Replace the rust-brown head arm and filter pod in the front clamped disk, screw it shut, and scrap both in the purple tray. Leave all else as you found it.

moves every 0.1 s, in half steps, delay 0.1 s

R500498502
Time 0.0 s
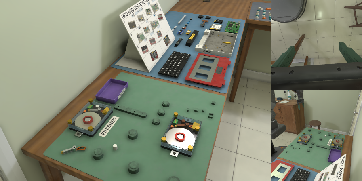C536 R552612254500600500458500409110e617502295

B504498500
R502500502 B514492499
B528485499
B540478498
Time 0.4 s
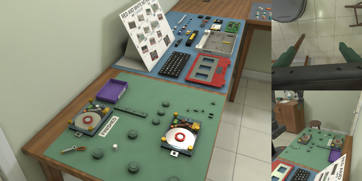C536 R548612258500600501458500409110e614502300

B548474498
B550472497
B548474498
B541477498
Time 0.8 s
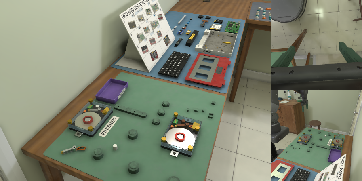C536 R535612277500600500458500409110e603502315

B530483499
B516491499
hold
hold
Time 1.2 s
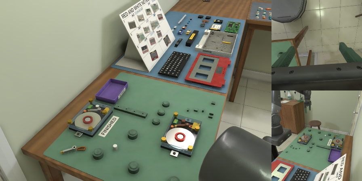C536 R527612287500600500457500410110e594503327

hold
hold
hold
hold
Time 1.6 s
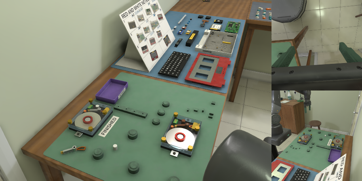C536 R528612286500600500457500410110e594503327

hold
R497496514500498500500
R492492532500496500500
R483488559500494500500
R476482581500492500500
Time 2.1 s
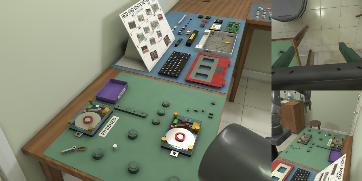C536 R526611291500600500459500409110e594502330

R470480594500492500500
R471480596500492500500
R470480594500492500500
R470480594500492500500
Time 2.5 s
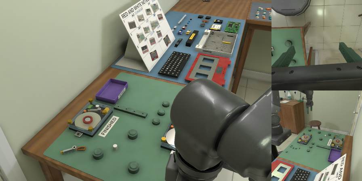C536 R521607308500600500464500407110e595501336

R471480596502492502500
R473480595502492502500
R472480593500492500500
R470480594500492500500
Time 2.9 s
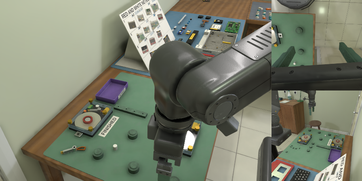C536 R515603328500600500470500405110e595500342

R470482594502492500500
R472482593502492500500
R472480593502492500500
R473480595502492502500
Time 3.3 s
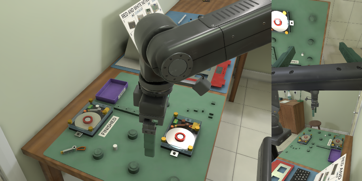C536 R507599350501600500477500403110e590501347

R470480594500492502500
R472480593500492500500
R472480593502492500500
R474482589502492500500
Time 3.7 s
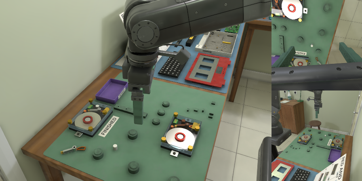C536 R502595368500600499482499402110e586502351

R479486567500494500500
R488490541500494500500
R497494518
hold
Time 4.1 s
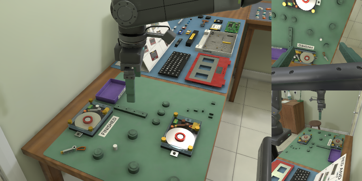C536 R497592382501600499487499401110e581504356

hold
hold
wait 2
R504496498
hold
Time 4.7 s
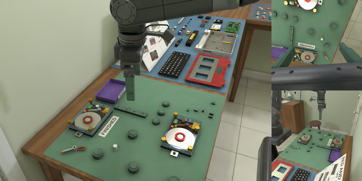C536 R497592383500600500488500401110e580504356

hold
hold
R508506500500532500500
R514516499500564500500
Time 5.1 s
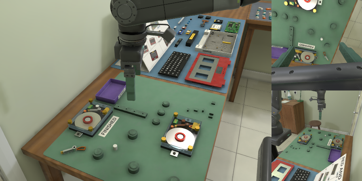C536 R497592383500600500485500401110e581504356

R524530501500588500500
R534542500500600500500
R540548500500606500500
R540550500500608500500
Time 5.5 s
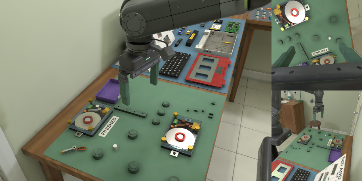C536 R504601383500600500421500439110e583503356

R538550500500608500500
R538550498500606500500
R540550498500606500500
R540548500500608500500
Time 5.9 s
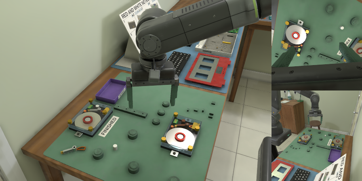C536 R510611383500600499400500503110e584503356

R538548500502608500500
R538548500502606500500
R538548500500606500500
R536544500500606500500
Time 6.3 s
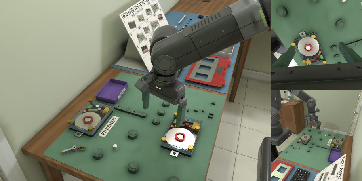C536 R518621383500600500432500573110e584503356

R528536501500594500500
R518524499500578500500
R510512500500546500500
R504504500500516500500
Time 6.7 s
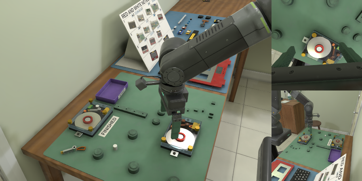C536 R523628383500600500489500599110e583503357

hold
hold
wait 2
R498506498500500500460
R496518496500500500460
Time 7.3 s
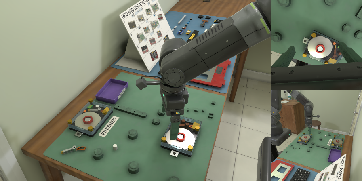C536 R523628383500600500492500600110e582503357

R488536493500498502460
R483548489500498502460
R486544491500498500460
R494530494500498500466
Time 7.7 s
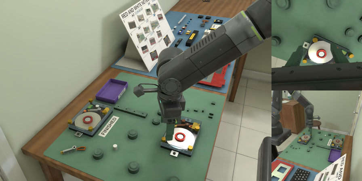C536 R521635381500600500491500600059e576506357

R498524496
R500526498
R502522500
R502514500
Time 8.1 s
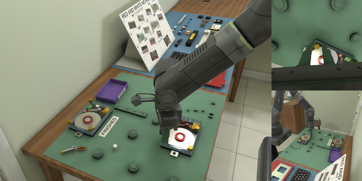C536 R520643380500600500490500599025e569509358

hold
hold
hold
R502500500
R502500500500500500475
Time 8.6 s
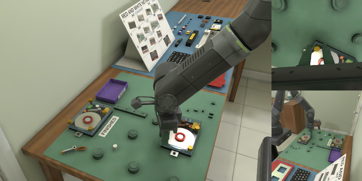C536 R520644380500600500490500599025e568510358

R502500500
hold
hold
hold
hold
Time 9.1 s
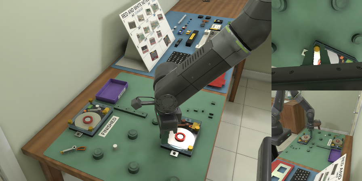C536 R520644380500600500490500599013e568510358

R502498500500492500500
R502498500500450500500
R502498500500406500500
R502498500500382500500
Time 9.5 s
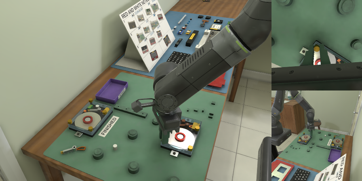C536 R520644380500600500466500594013e568510358

R502498500500378500500
R502498500500378500500
R502498500500378500500
R502498500500378500500
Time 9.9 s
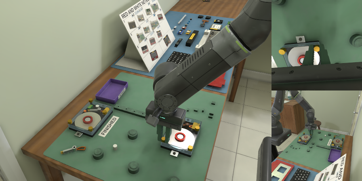C536 R520644380500600500406500533013e568510358

R502498500500378500500
R502498500500378500500
R502498500500378500500
R502498500500378500500
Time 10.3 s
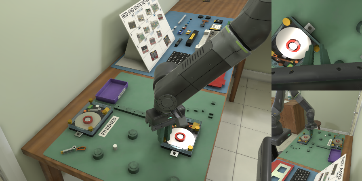C536 R520644380500600500422500438013e568510358

R502498500500378500500
R502498500500378500500
R502498500500378500500
R502498500500378500500
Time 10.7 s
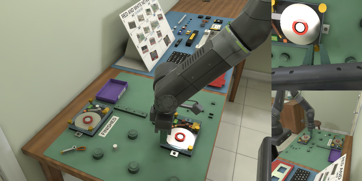C536 R520644380500600500489500401013e568510358

R502498500500378500500
R502498500500378500500
R502498500500378500500
R502498500500378500500
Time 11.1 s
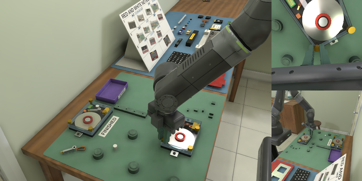C536 R520644380500600500571500429013e568510358

R502498500500378500500
R502498500500378500500
R502498500500378500500
R502498500500378500500
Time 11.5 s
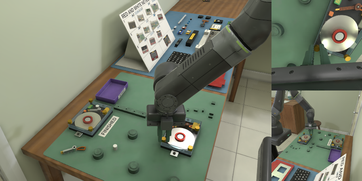C536 R520644380500600500599500511013e568510358

R502498500500378500500
R502498500500378500500
R502498500500386500510
R502498500500428500508
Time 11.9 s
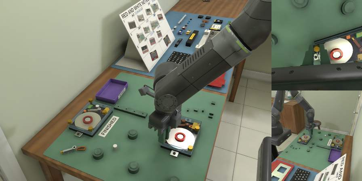C536 R520644380500600500554500584013e568510358

R502498500500472500500
hold
R502500500500508500500
R502500500500550500500
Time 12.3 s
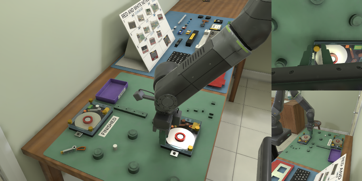C536 R520644380500600500535500594021e568510358

R502500500500594500500
R502498500500616500500
R502498500500622500500
R500498500500622500500
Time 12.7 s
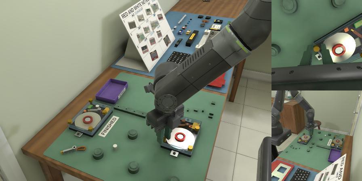C536 R520644380500600500586500551021e568510358

R500500500500622500500
R502500500500622500500
R502498500500622500500
R502498498500620500500
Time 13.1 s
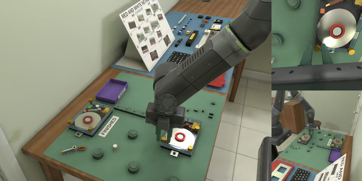C536 R520644380500600500594500465021e568510358

R502498498500620500500
R502500500500622500500
R502500500500622500500
R502500500500622500500
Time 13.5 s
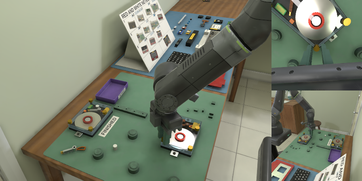C536 R520644380500600500532500405021e568510358

R502498500500620500500
R502498500500620500500
R502498500500622500500
R502498500500622500500
